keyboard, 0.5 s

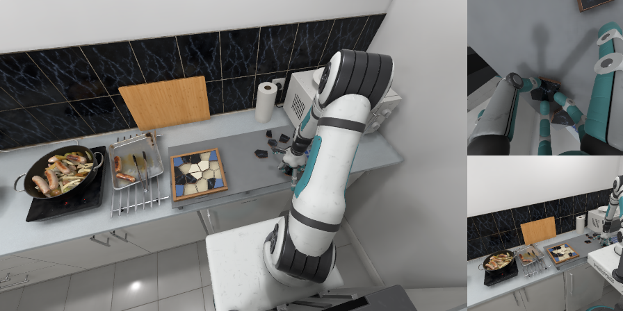R 276 816 508, 0 100 0, 96 0 28, 35, tips 0 -25 147, 109 -35 132, 15 20 147, -16 21 147, -108 -35 133. Base. Camera 898, 0 81 59, 100 0 0

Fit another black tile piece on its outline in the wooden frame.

> a1 r17 x15 index -9 3 6 little 10 3 7
